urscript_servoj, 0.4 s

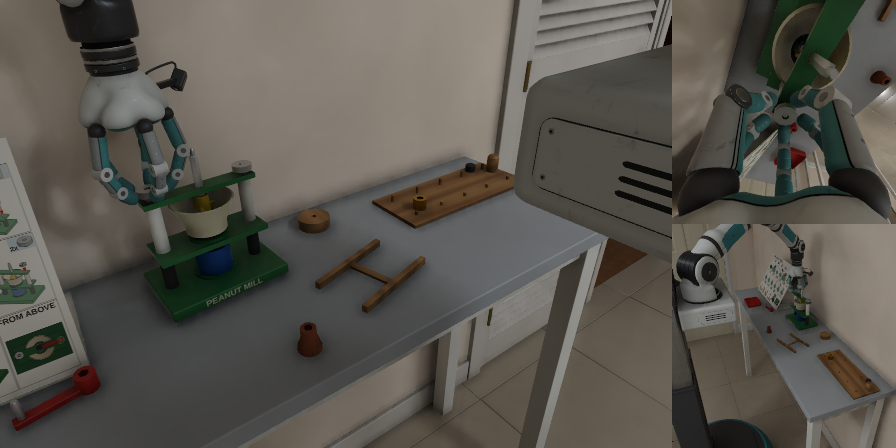R joints -33 56 71 0 54 -122, 614 364 1034, 0 -1 -100, -91 42 0, 36, tips 0 -26 147, 25 -8 147, 15 21 146, -15 21 147, -25 -8 147. Torso joints 863. Base. Camera -6 458 1288, 74 -46 -49, -55 -83 -4
servoj([-0.5811, 0.9693, 1.2404, -0.0030, 0.9348, -2.1308])
rq_move(197)
set_thumb([0.000, -0.026, 0.147])
set_index([0.025, -0.008, 0.147])
set_middle([0.015, 0.021, 0.146])
set_ring([-0.015, 0.021, 0.147])
set_little([-0.025, -0.008, 0.147])
set_torso([0.863])
set_base([0.000, 0.000, 0.0000])

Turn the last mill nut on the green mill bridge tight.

servoj([-0.5822, 0.9637, 1.2506, -0.0039, 0.9267, -2.8897])
rq_move(198)
set_thumb([0.000, -0.025, 0.147])
set_index([0.024, -0.007, 0.147])
set_middle([0.015, 0.022, 0.147])
set_base([0.000, 0.000, 0.0003])
